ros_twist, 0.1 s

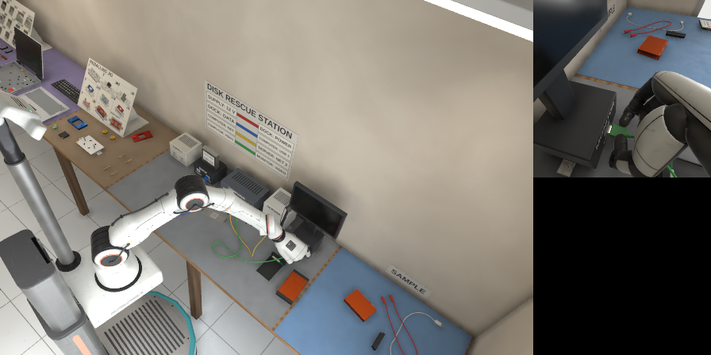R 750 -339 35, 47 15 -87, 9 -99 -12, 7, tips 22 44 155, 26 80 157, 9 65 87, -15 62 78, -32 60 71. Base. Camera -141 -819 1550, 52 43 -73, 72 -69 11

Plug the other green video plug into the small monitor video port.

twist: {linear: {x: 0.000, y: 0.000, z: 0.000}, angular: {x: 0.00, y: 0.00, z: 0.00}}
gripper: {position: 0.000}
thumb: {thumb_x: 0.004, thumb_y: 0.033, thumb_z: -0.018}
index: {index_x: 0.002, index_y: -0.026, index_z: -0.020}
middle: {middle_x: 0.000, middle_y: -0.003, middle_z: 0.009}
ring: {ring_x: 0.000, ring_y: 0.000, ring_z: 0.000}
little: {little_x: 0.000, little_y: 0.000, little_z: 0.000}
cmd_vel: {linear: {x: 0.000, y: 0.000}, angular: {z: 0.00}}
